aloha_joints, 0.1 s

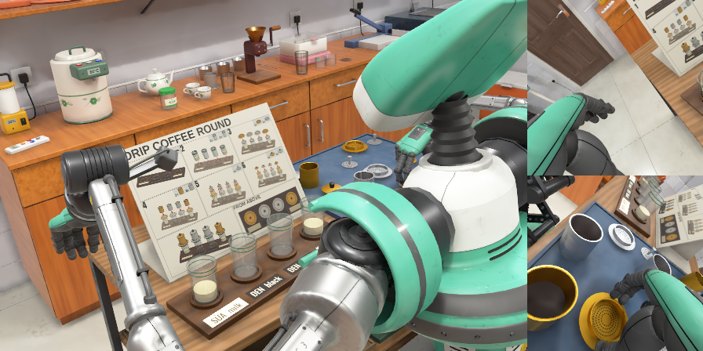R joints 78 84 -73 83 125 -83 -90, 439 -440 33, 0 0 -100, 9 100 0, 59, tips 15 11 124, 23 85 126, 6 85 125, -10 40 65, -21 39 59. L joints 114 114 -69 124 98 -84 11, 349 447 243, 0 0 -100, -100 1 0, 96, tips 15 12 123, 21 -106 124, 4 -106 125, -13 -107 122, -28 -104 102. Torso joints 200. Base. Camera -327 652 685, 72 -55 -43, -63 -77 -7
[1.991, 1.989, -1.201, 2.165, 1.707, -1.474, 0.193, 1.00, 0.015, 0.012, 0.123, 0.021, -0.106, 0.124, 0.004, -0.106, 0.125, -0.013, -0.107, 0.122, -0.028, -0.104, 0.102, 1.362, 1.463, -1.273, 1.449, 2.186, -1.455, -1.571, 0.61, 0.015, 0.011, 0.124, 0.023, 0.085, 0.126, 0.006, 0.085, 0.125, -0.010, 0.040, 0.065, -0.021, 0.039, 0.059, 0.200, 0.000, 0.000, 0.000]

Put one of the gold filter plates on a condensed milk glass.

[1.991, 1.988, -1.201, 2.165, 1.707, -1.474, 0.193, 1.00, 0.015, 0.012, 0.123, 0.021, -0.106, 0.124, 0.004, -0.106, 0.125, -0.013, -0.107, 0.122, -0.028, -0.104, 0.102, 1.356, 1.463, -1.276, 1.448, 2.186, -1.448, -1.576, 0.56, 0.015, 0.013, 0.124, 0.023, 0.083, 0.126, 0.006, 0.083, 0.125, -0.010, 0.040, 0.066, -0.021, 0.039, 0.059, 0.200, 0.000, 0.000, 0.000]
